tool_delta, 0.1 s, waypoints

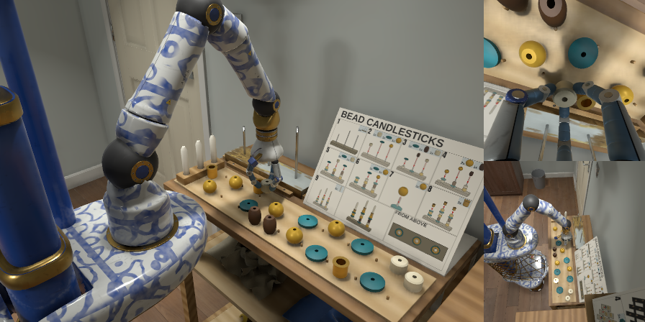R 53 618 1010, 0 100 0, -53 0 84, 32, tips 0 -23 146, 21 12 147, -21 12 147. Base. Camera 688, -2 47 88, 100 4 0

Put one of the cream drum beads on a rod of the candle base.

R488575440500501498486t500508497i488494495m512494495 B500500500
